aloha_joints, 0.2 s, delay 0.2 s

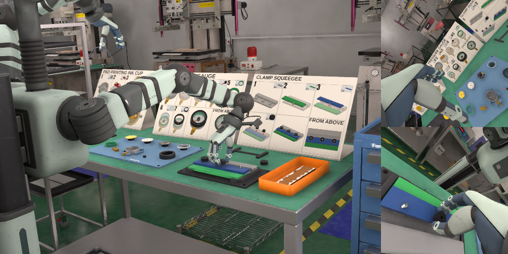R joints 110 7 -2 52 64 -101 130, 484 -315 849, -1 0 -100, -92 40 1, 21, tips 13 22 104, 20 54 105, 5 56 105, -9 36 47. L joints 170 17 56 86 75 -41 -28, 442 123 1218, 0 0 -100, -100 0 0, 81, tips 13 10 103, 18 -89 104, 3 -89 105, -11 -90 102. Torso joints 626. Base. Camera -610 -1126 1298, 74 63 -24, 64 -77 -6
[2.958, 0.294, 0.985, 1.495, 1.307, -0.724, -0.485, 1.00, 0.013, 0.010, 0.103, 0.018, -0.089, 0.104, 0.003, -0.089, 0.105, -0.011, -0.090, 0.102, 1.926, 0.118, -0.039, 0.901, 1.120, -1.755, 2.263, 0.25, 0.013, 0.022, 0.104, 0.020, 0.054, 0.105, 0.005, 0.056, 0.105, -0.009, 0.036, 0.047, 0.626, 0.000, 0.000, 0.000]

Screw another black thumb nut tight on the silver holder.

[2.959, 0.295, 0.985, 1.496, 1.307, -0.724, -0.486, 1.00, 0.013, 0.010, 0.103, 0.018, -0.089, 0.104, 0.003, -0.089, 0.105, -0.011, -0.090, 0.102, 1.965, 0.024, -0.106, 0.997, 0.979, -1.653, 2.117, 0.31, 0.013, 0.020, 0.104, 0.020, 0.057, 0.105, 0.005, 0.059, 0.105, -0.009, 0.036, 0.048, 0.626, 0.000, 0.000, 0.000]
